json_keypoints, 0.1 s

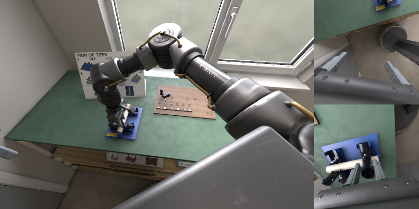R 508 -10 99, 0 0 -100, -85 53 0, 36. L 420 290 334, 0 0 -100, -87 -50 0, 110. Base. Camera 119 -32 654, 57 -27 -77, -43 -90 0
{"right": {"points": [507.9, -10.3, 219.3, 531.5, -24.8, 99.2, 484.1, 4.6, 99.3]}, "left": {"points": [420.0, 290.7, 453.7, 364.1, 257.9, 333.6, 476.7, 322.9, 333.8]}, "base": [0.0, 0.0, 0.000]}

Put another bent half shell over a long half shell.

{"right": {"points": [508.1, -10.2, 219.1, 536.8, -27.9, 99.1, 479.2, 7.7, 99.2]}, "left": {"points": [419.9, 290.7, 453.6, 364.0, 257.9, 333.5, 476.6, 322.8, 333.7]}}
